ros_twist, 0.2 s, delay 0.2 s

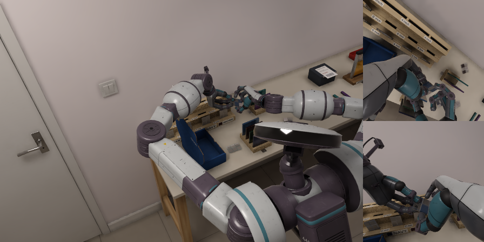R 798 -184 185, 49 52 -70, 86 -40 30, 33, tips 24 21 137, 24 95 139, 9 55 87. L 806 -155 200, -24 -86 -44, -34 -35 87, 3, tips 22 -44 152, 30 -67 154, 6 -67 155. Base. Camera -408 534 1361, 70 -23 -67, -41 -91 -11

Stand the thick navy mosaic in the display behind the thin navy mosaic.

right_twist: {linear: {x: -0.014, y: -0.024, z: 0.015}, angular: {x: 0.00, y: 0.00, z: 0.00}}
right_gripper: {position: 0.033}
right_thumb: {thumb_x: 0.000, thumb_y: 0.000, thumb_z: 0.000}
right_index: {index_x: 0.000, index_y: 0.000, index_z: 0.000}
right_middle: {middle_x: -0.002, middle_y: 0.000, middle_z: 0.005}
left_twist: {linear: {x: 0.007, y: 0.024, z: 0.015}, angular: {x: 0.00, y: 0.00, z: 0.00}}
left_gripper: {position: 0.000}
left_thumb: {thumb_x: 0.000, thumb_y: 0.000, thumb_z: 0.000}
left_index: {index_x: 0.000, index_y: 0.000, index_z: 0.000}
left_middle: {middle_x: 0.000, middle_y: 0.000, middle_z: 0.000}
cmd_vel: {linear: {x: 0.000, y: 0.000}, angular: {z: 0.00}}
